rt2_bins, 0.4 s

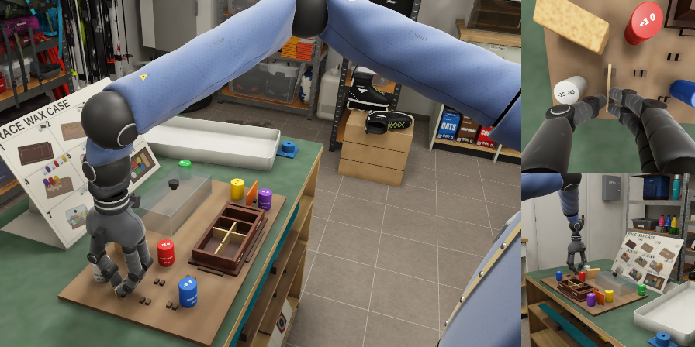R 731 228 48, 1 0 -100, -94 -34 -1, 1, tips 0 -13 177, 15 10 179, -15 10 179. Camera 146 590 687, 51 -70 -51, -79 -61 6

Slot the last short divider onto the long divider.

0 125 119 156 128 128 142 255 128 138 123 128 121 125 128 121 125
